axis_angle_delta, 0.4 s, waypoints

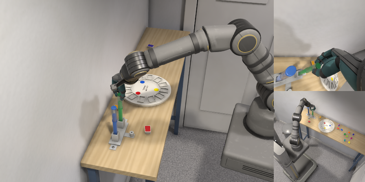R 558 172 158, 0 0 -100, 78 -62 0, 16, tips 13 25 104, 20 53 105, 5 53 105. Base. Camera 165 925 837, 31 -72 -61, -92 -39 -1

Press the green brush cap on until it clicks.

position: 0.0 0.0 2.6; rotation: -0.61 -0.79 -0.07 7.6; gripper: 2.5; thumb: 0.0 -0.4 0.0; index: 0.0 0.4 0.0; middle: 0.0 0.5 0.0
base: 0.0 0.0 0.0
